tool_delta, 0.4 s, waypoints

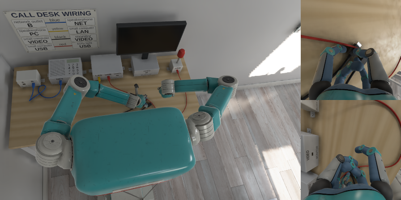R 259 1101 603, 15 92 35, -37 38 -85, 0, tips 0 13 105, 22 0 123, 0 -16 78, -22 0 123. L 129 1181 573, 39 83 40, 55 -56 62, 0, tips 0 17 123, 23 0 123, 0 17 79, -19 0 123. Base. Camera 1196, 13 89 44, 99 -15 0

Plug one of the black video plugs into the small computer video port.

R500500500t500503497i500500500m500498501r500500500 L501497504498501500500t500500500i500500500m500500500r499500500 B500500500
